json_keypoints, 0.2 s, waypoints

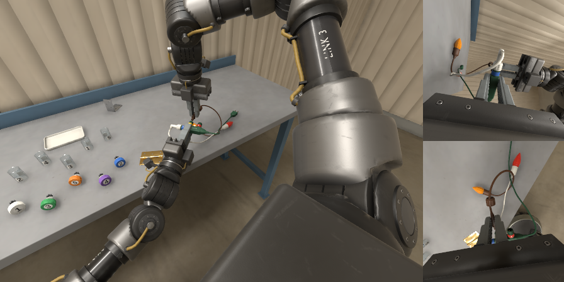R 520 -416 130, 5 -9 -99, -89 -45 0, 8. L 487 -358 107, 44 -87 22, -10 20 97, 18. Camera 108 -62 487, 51 -54 -67, -73 -69 0
{"right": {"points": [514.1, -405.0, 249.3, 532.5, -409.9, 130.0, 507.2, -422.6, 129.9]}, "left": {"points": [434.6, -253.8, 79.8, 485.4, -354.4, 125.1, 489.3, -362.0, 88.2]}}

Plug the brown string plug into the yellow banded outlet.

{"right": {"points": [512.9, -400.8, 249.3, 527.8, -407.2, 130.0, 509.6, -416.4, 129.9]}, "left": {"points": [434.7, -253.4, 79.7, 486.4, -355.6, 116.8, 488.5, -359.7, 97.3]}}
